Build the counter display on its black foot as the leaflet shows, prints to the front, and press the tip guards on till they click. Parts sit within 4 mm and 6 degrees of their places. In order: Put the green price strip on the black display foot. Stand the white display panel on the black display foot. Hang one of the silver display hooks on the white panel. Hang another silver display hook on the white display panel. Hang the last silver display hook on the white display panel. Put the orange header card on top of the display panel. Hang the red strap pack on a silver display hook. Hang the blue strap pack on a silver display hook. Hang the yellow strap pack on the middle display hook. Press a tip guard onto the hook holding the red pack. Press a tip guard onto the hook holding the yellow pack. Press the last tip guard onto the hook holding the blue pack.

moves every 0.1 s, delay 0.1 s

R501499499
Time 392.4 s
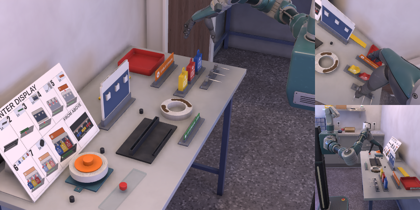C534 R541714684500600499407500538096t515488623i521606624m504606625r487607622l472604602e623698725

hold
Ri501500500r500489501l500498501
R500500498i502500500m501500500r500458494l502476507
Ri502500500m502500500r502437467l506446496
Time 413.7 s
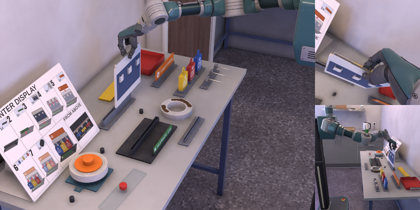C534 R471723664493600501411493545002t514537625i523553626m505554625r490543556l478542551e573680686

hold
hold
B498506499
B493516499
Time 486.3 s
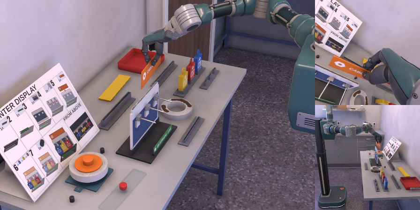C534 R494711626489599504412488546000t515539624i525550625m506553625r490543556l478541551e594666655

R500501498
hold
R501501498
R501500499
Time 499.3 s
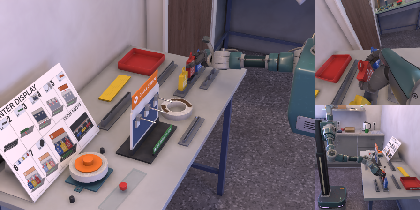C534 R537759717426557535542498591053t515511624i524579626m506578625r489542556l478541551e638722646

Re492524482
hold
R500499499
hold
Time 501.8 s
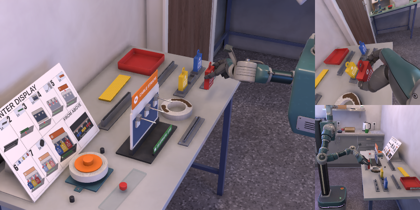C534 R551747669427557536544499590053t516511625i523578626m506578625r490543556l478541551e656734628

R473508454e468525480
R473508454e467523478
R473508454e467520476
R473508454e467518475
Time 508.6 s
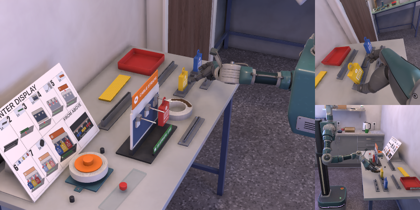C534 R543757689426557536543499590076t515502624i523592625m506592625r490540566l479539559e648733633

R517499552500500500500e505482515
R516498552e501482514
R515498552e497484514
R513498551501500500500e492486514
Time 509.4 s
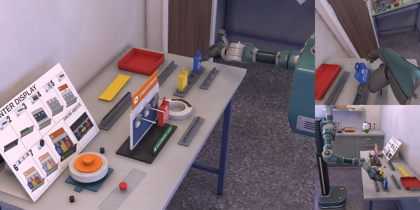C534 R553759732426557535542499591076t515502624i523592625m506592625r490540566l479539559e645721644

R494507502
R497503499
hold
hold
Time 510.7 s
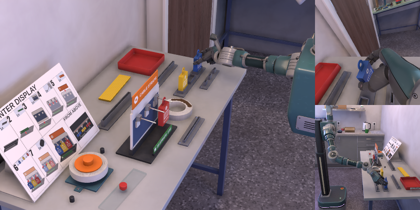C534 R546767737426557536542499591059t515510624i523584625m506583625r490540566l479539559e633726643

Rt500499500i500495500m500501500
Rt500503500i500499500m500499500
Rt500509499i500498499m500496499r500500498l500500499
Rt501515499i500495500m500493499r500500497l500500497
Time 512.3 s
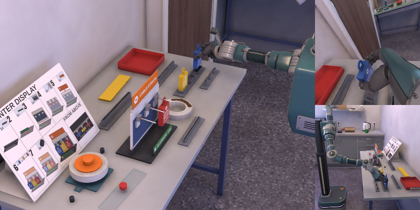C534 R546760738425556535542499591053t515512624i524579625m507580625r490541557l478541552e635723645

R503495491r499501499l500501499e507498501
R505492483e515496500
R509486471e525495498
R511482461e531495497
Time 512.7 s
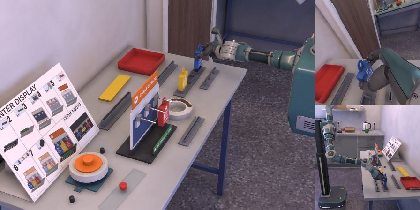C534 R548758733425556535542499591053t515512624i524579625m507580625r490542556l478542551e639722645

R510481453e531495495
R506483450e526496494
R500488448500500500500e516502492
R494494447e507510490
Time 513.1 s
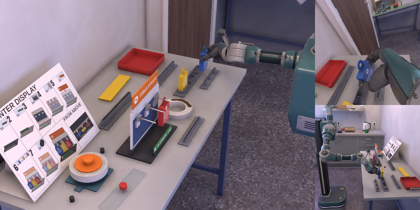C534 R551750714425556535542499591053t515512624i524579625m507580625r490542556l478542551e652720643

R489498446e500515489
R487500445500500500500e495517488
R486501445e491519486
R486500445500500500500e489521485
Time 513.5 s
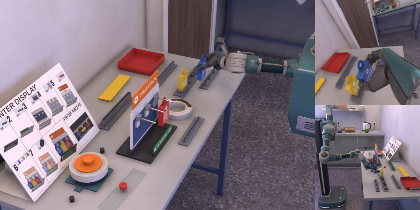C534 R547749691426557536543499590053t515512624i524579625m507580625r490542556l478542551e653726638

R486500446e486522484
R486500446499500500500e484522483
R487501445e482521482
R487500445500500500500e480521481
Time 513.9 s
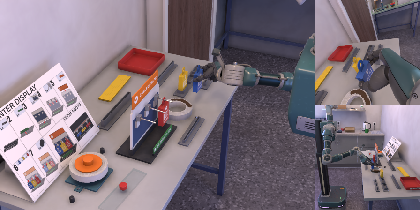C534 R541750668426557536543500590053t515512624i524579625m507580625r490542556l478542551e648735631

R487500446e478521479
R486500446500500500500e477520476
R487500446e476519475
R487500446e475518473
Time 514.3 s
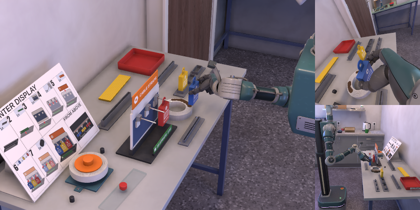C534 R535750645426557536543499590053t515512624i524579625m507580625r490542556l478542551e638745622

R487500446500500500500e474517472
R487501446e475517462
R487501446e480520445
R487501445t502516498i499493499r500501500e482517441
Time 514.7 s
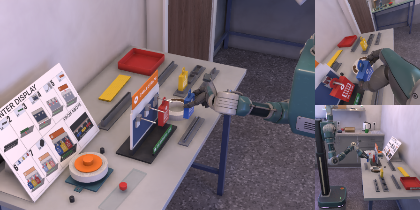C534 R529750622427557536544499590053t515512624i524579625m507580625r490542556l478542551e627753608

R487500445500501500500e480510452
R487500447e478504463
R485501449e478501468
R483502451e477499469
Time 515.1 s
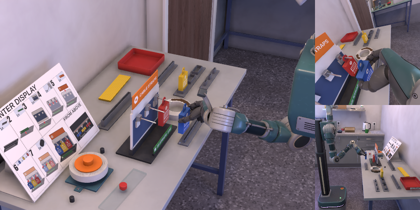C534 R524750599427558537545499589053t516512624i524580625m507580625r490543556l478542551e618758587

R476506460e471496481
R468509471499500500500e461492500
R462511485e457489513
R463510495e461487515
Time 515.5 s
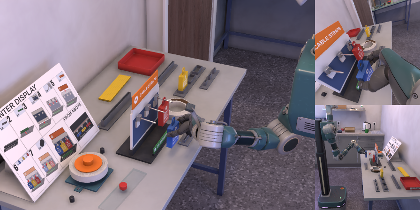C534 R512753584427557537545500589053t516512624i524580625m507580625r490543556l478542551e605756579

R473506500e473489512
R485502501e484493509
R495500501
hold
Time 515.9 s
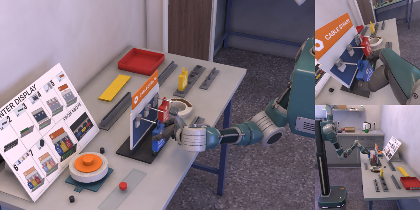C534 R501756584427558537545500589053t516512624i524580625m507580625r490543556l478542551e593751584

hold
hold
R499500500501499500500
R498500500
R497499501501499499500
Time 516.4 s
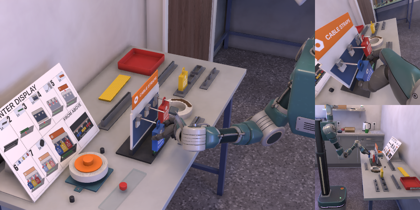C534 R501756585427558536544500590053t516512624i524580625m507580625r490543556l478542551e593751585

R495499502501498499500t500515498
R492499504
R490499505
R487498505e487493506
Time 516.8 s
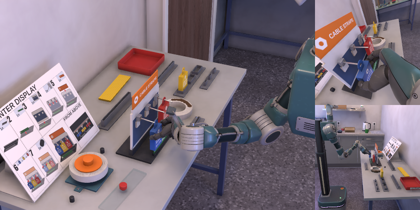C534 R499756586427558536542498591053t516512624i524580625m507580625r490543556l478542551e591751585

R487498505e486492508
R488498505e488492507
R491500504e490494506
R495500502
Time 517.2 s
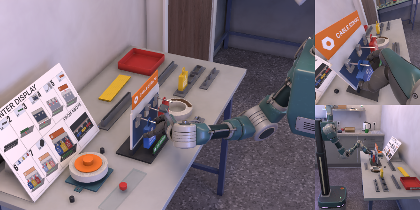C534 R493755588427558536542498591053t516512624i524580625m507580625r490543556l478542551e586748588

R498501500
R500500499
hold
R501500499
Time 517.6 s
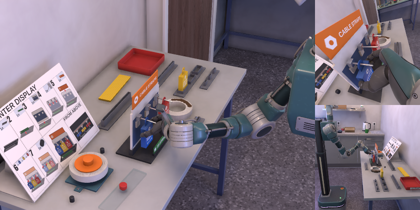C534 R491756589427558535542498591053t516512624i524580625m507580625r490543556l478542551e585747589

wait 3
Rt500508499i500496500m500496499
Rt499500500i500499500m500499500
Rt500499500i500501500m500501500
Rt500499500i500502500m500502500
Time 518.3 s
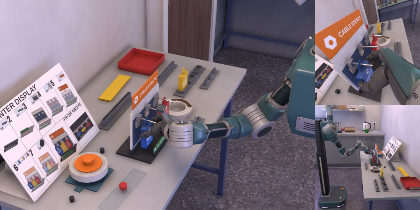C534 R491756589427558535542498591055t515510624i524580625m507580625r490543556l478542551e585747589

Rt501499500i500503500m500503500
Rt500498500i500503500m500503500
Rt500496500i500504500m500505500r500499504l500499503
Rt500497500
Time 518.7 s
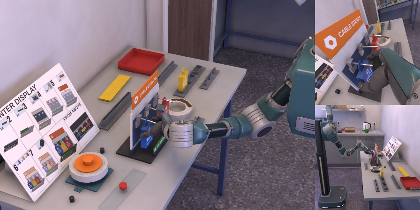C534 R491756589427558535542498591060t515508624i524584625m507584625r490543556l478542551e585747589

Rt500499500r500497504l501498506
Ri500501500r500499505l501499503
Rr500499505l500500503
Rr500500504l500500502
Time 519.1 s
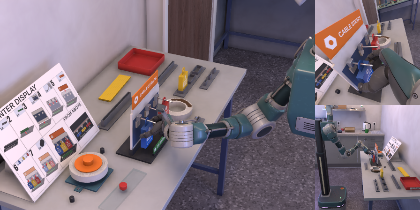C534 R491756589427558535542498591065t515507624i524586625m507587625r490540561l478540556e585747589

hold
Rl501500501
Rr500500501l501500501
R502500499t500495500i500506500m500505500
R505500497
R513500494l500499501
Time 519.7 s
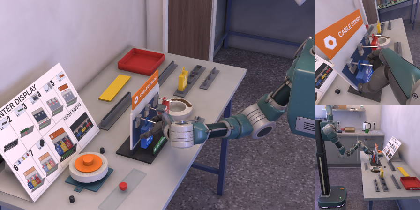C534 R492756589427558535542498591071t515504624i524590625m507590625r490540566l479540559e585747589

R523500491t500498500e517509494
R532503494e529514491
R538507499e540518490
R539509512e541515502
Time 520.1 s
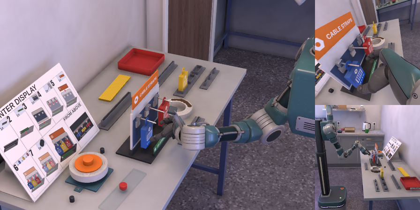C534 R502757587427558535542498591076t515501624i524592625m507592625r490540566l478539560e593751587

R534508526e537509518
R525505539e531503529
R518501548e526498533
R515497551e526498526
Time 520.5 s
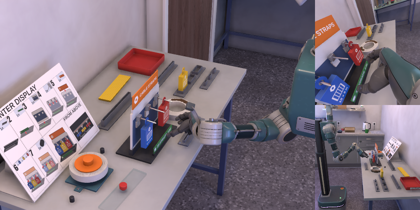C534 R515760600427558535542498591076t515501624i524592625m507592625r490540566l478539560e609755593

R514496552e528498519
R514496552e526496522
R514496552e523492529
R514497552e522489531
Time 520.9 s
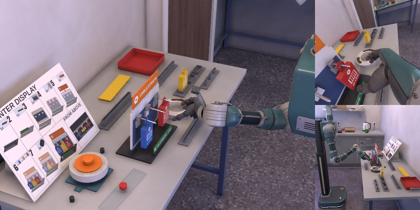C534 R521758623427558535542498591076t515501624i524592625m507592625r490540566l478539560e621754603

R513496552e522487530
R513496552500500501500e522485529
R514496552e522484528
R514496552e521483526
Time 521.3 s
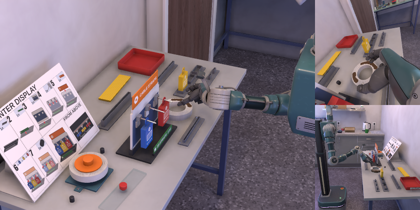C534 R527757646426558535542499591076t515501624i524592625m507592625r490540566l478539560e630749616

R514496552e519482525
R514496552e518481524
R514496552e517480522
R513497551e514481520
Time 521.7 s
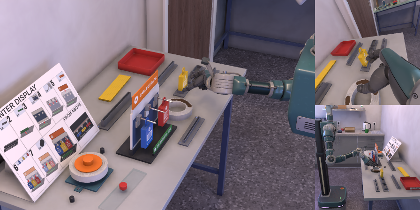C534 R532756669426557535542499591076t515501624i524592625m507592625r490540566l478539560e638741627

R510498550e509482518
R504502544501500501500e502488513
R496507534e493494507
R492510521e488500503
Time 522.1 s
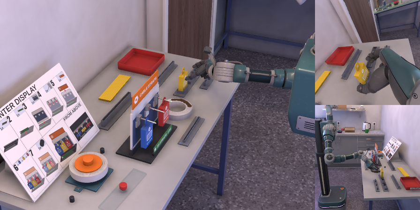C534 R535757690426557535542499591076t515501624i524592625m507592625r490540566l478539560e642734635

R491509510
R494506503
R498502499
hold
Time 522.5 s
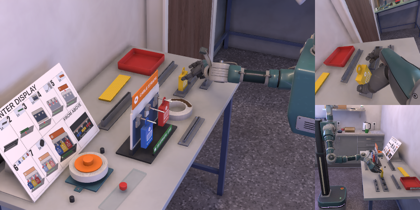C534 R532760694425557535542499591076t515501624i524592625m507592625r490540566l478539560e638734635

hold
hold
R498501500t500505500i500494500m499495500
R496504501500501500500
R494507503t500505500i500494500m500495500
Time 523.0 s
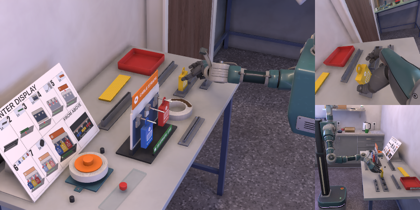C534 R532761694426557535542499591074t515502624i524591625m507591625r490540566l478539560e637735635

R492509504t500505500i500494500m500495500
R493508503t500505500i500494500m500495500
R495505502t500505500i500495500m500495500
R498502501t500505500i500495500m500495500
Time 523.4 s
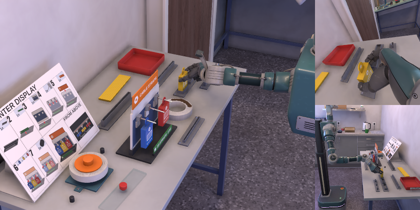C534 R528764696426557536543499590059t515509624i524582625m506584625r490540566l478539560e633736634

Rt499500500i499500500m500495500
Rt500501500i500499500m500499500
Rt500507500i500497500m500498500r500500499l500501499
R500500498t500514499i500494500m500496499r500500497l501500497
Rt500516499i499493500m500494499l501501497
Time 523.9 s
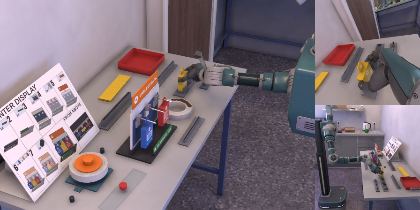C534 R528765697426557536543499590055t515511624i524580625m506580625r490540566l478539559e632737633

Ri499493499r500500497
R500499499t500515498i499491499m500492498r500500497l501501498
R500496499l500500498
R501492499r500500497l500500498
R501486499
